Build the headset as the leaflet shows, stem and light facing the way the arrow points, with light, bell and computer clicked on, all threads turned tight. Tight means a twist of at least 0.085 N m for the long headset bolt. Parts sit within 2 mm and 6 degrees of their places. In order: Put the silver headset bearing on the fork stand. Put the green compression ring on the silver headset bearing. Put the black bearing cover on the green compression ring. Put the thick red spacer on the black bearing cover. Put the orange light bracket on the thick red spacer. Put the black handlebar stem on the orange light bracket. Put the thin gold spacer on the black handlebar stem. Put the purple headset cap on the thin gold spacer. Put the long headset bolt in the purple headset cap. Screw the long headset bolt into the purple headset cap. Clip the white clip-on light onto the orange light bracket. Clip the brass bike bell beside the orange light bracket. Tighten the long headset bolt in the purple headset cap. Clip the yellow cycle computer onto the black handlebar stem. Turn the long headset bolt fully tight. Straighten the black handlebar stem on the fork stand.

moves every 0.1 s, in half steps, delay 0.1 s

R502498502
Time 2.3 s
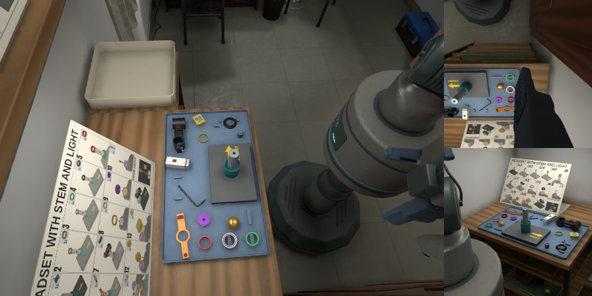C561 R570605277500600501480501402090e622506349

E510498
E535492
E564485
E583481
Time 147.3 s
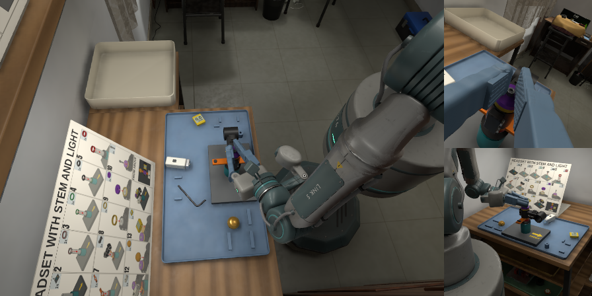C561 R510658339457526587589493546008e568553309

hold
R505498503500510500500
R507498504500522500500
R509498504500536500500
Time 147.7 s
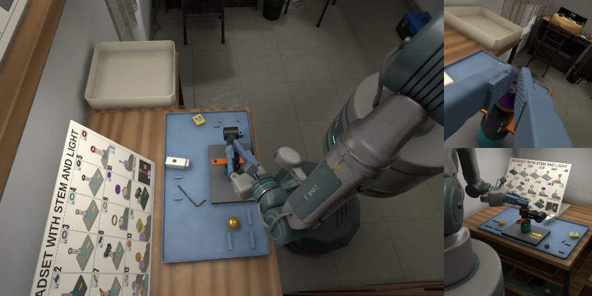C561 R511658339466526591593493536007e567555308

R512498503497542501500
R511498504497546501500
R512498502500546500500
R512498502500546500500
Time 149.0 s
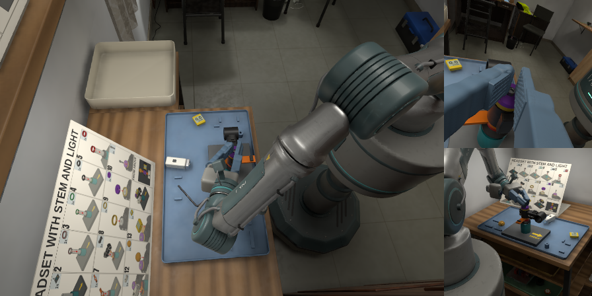C561 R513658339522526594597494479011e554570313

R505498503
hold
R502494501
R504492501
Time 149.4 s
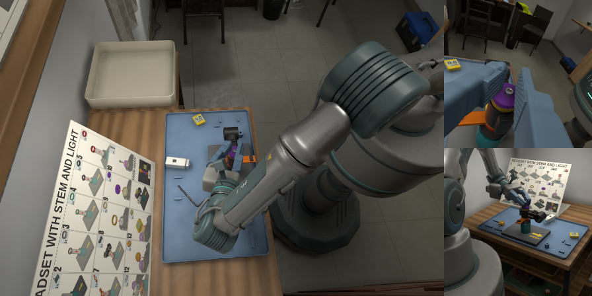C561 R514658339522526594597494478015e554570314

R504492501
hold
hold
hold
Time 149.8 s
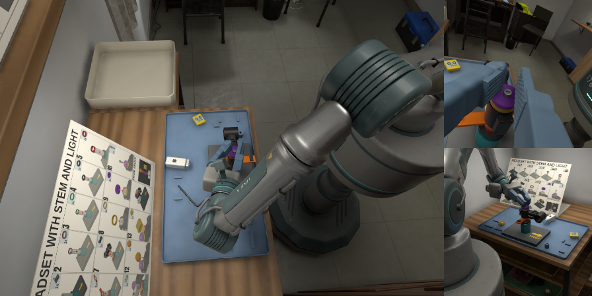C561 R514657339523526594597494478015e555570314

R501496502500490500500
R499496504500476500500
R499496504500460500500
R497496505498450500500
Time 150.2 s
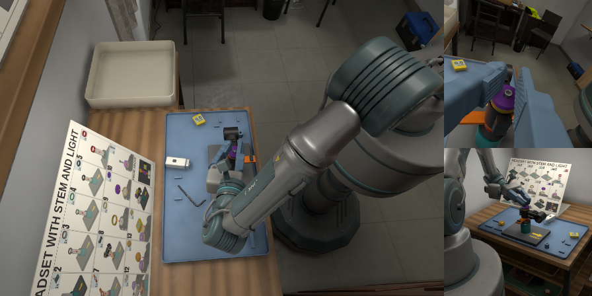C561 R513657339502525597600493499015e558565312

R494496502498444500500
R494496504500444502500
R494496502500448502500
R496498501500454500500
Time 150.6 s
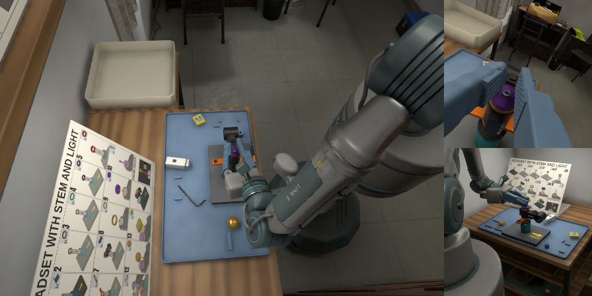C561 R511656340465526590592494538015e567555309

R496502499500472500500
R496506498500488500491
R496506500
hold
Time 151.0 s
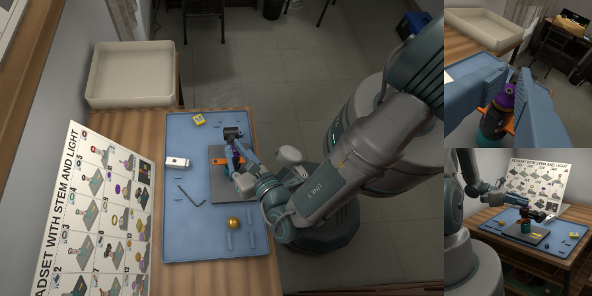C561 R510657339456525586588493546008e568553309

hold
R505500503498504499500
R505500503498512499497
R507500503500522500500
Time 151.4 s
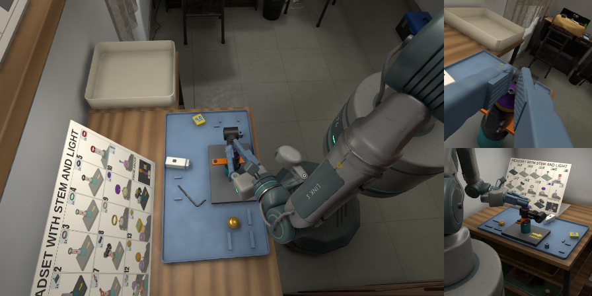C561 R510657339459526588590493544008e568554309

R509500503500534500500
R511500504500542500500
R513500504500546500500
R514500503500548502500
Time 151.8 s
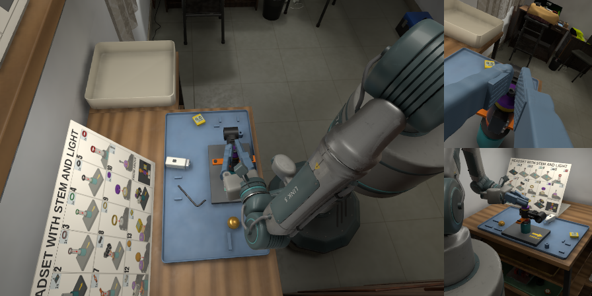C561 R512657339485525596598493517008e563560309

R514498502498548502500
R514498503498544500500
R512498503500538500500
R511498503500530500500
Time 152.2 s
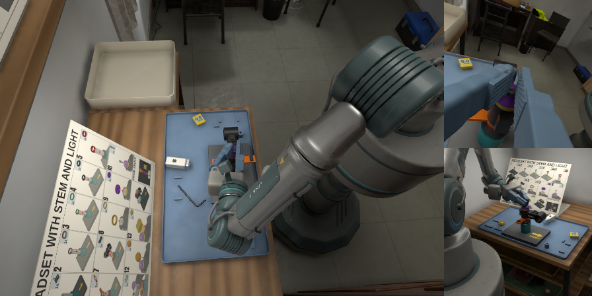C561 R513657339516526595599494486007e556568313

R511498503500516500500
R510498503500506500500
hold
hold
R508498503499502498508
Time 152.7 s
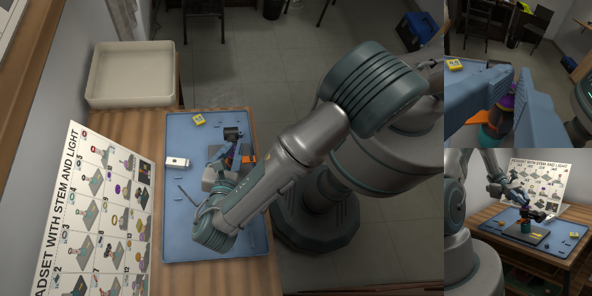C561 R513657339522526594598494479007e554570314

hold
hold
R505498502500500500500
R503498501
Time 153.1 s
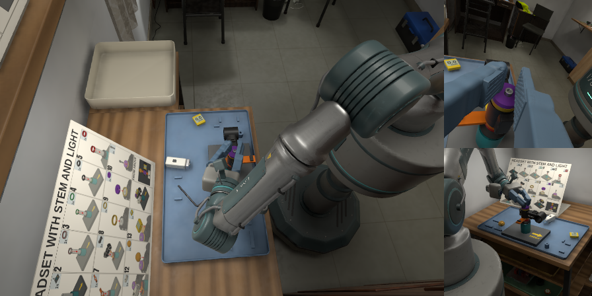C561 R514658339523526594597494478015e554570314

R503494501
R503490501
hold
hold
hold
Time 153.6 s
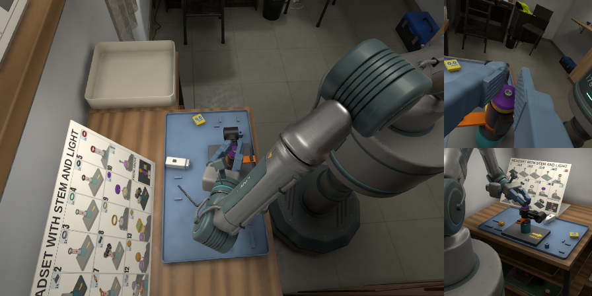C561 R514657339523526594597494478015e555569314

R503482501
R499470503498494501518
R479472508488474502500
R458486513479454503500
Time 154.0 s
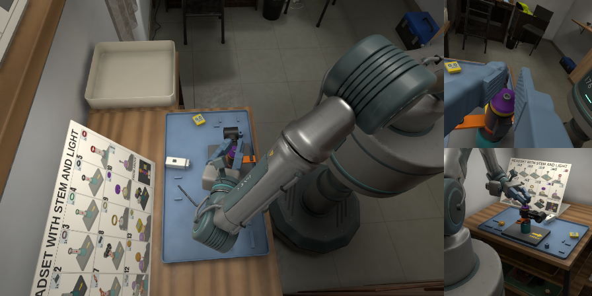C561 R513653339519527594598493482015e557564314

R446498516474442502500
R446510517474440501500
R447516514472438498500
R446520512471438495500
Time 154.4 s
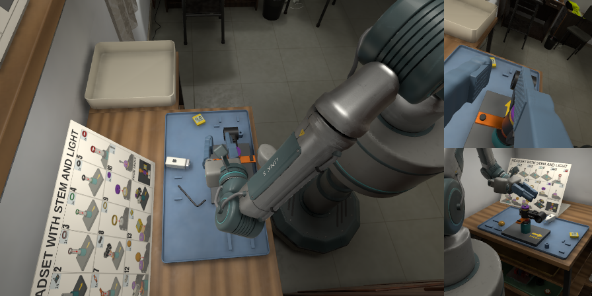C561 R501654342481544588597494524033e564548319

R448522509472438492500
R448524509476438490500
R447526506478438487500
R445530506479438482500
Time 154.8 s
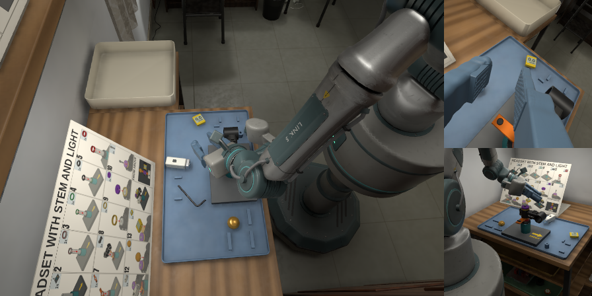C561 R490659344450561562576496565033e567538330

R443534505481438480500
R441540502481438479500
R437552501485438479500
R435564503488442479500
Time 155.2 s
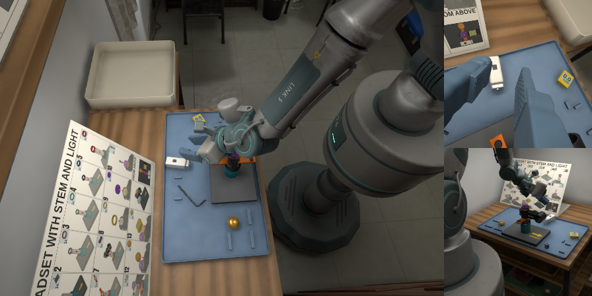C561 R477668344441576528540498592033e562538343

R441576502491454482500
R455580501495466487500
R474566501497482494500
R488544502498494498500
